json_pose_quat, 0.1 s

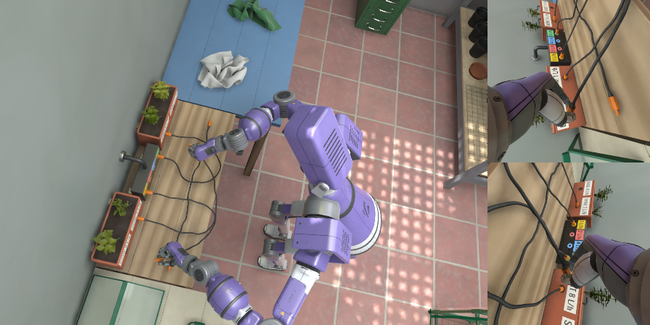R 572 -138 98, 67 -38 -64, 49 87 0, 3, tips 15 33 124, 16 58 125, 7 45 63, -10 43 56. L 571 323 95, 67 37 -65, -48 88 1, 4, tips 14 -33 124, 16 -58 125, 7 -45 63, -10 -43 55. Base. Camera 417 487 1541, -4 -39 -92, -97 -21 13
{"right": {"position": [0.572, -0.138, 0.098], "rotation": [0.409, 0.228, 0.877, -0.108], "gripper": 0.003, "thumb": [0.015, 0.033, 0.124], "index": [0.016, 0.058, 0.125], "middle": [0.007, 0.045, 0.063], "ring": [-0.010, 0.043, 0.056]}, "left": {"position": [0.571, 0.323, 0.095], "rotation": [0.406, -0.223, 0.880, 0.108], "gripper": 0.004, "thumb": [0.014, -0.033, 0.124], "index": [0.016, -0.058, 0.125], "middle": [0.007, -0.045, 0.063], "ring": [-0.010, -0.043, 0.055]}, "base": [0.000, 0.000, 0.000]}

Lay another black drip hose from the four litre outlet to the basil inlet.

{"right": {"position": [0.596, -0.107, 0.093], "rotation": [0.416, 0.163, 0.891, -0.077], "gripper": 0.000, "thumb": [0.017, 0.052, 0.118], "index": [0.019, 0.040, 0.118], "ring": [-0.010, 0.044, 0.056]}, "left": {"position": [0.594, 0.321, 0.091], "rotation": [0.411, -0.159, 0.895, 0.074], "gripper": 0.000, "thumb": [0.016, -0.053, 0.117], "index": [0.019, -0.039, 0.117], "middle": [0.007, -0.046, 0.063], "ring": [-0.010, -0.042, 0.056]}}
